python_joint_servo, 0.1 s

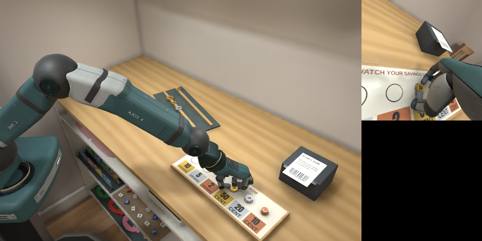R joints 3 43 87 14 0, 728 -15 15, 0 0 -100, 100 -4 0, 10, tips 18 29 107, 18 63 108, 6 45 63. Torso joints 553. Camera 605 -563 694, -3 80 -60, 100 0 -6
arm.servo_j([0.045, 0.745, 1.516, 0.238, -0.002])
arm.gripper.move(0.010)
arm.move_thumb(0.018, 0.029, 0.107)
arm.move_index(0.018, 0.063, 0.108)
arm.move_middle(0.006, 0.045, 0.063)
torso.move(0.553)

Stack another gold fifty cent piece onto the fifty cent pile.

arm.gripper.move(0.012)
arm.move_thumb(0.018, 0.028, 0.107)
arm.move_index(0.018, 0.066, 0.108)
arm.move_middle(0.006, 0.044, 0.067)
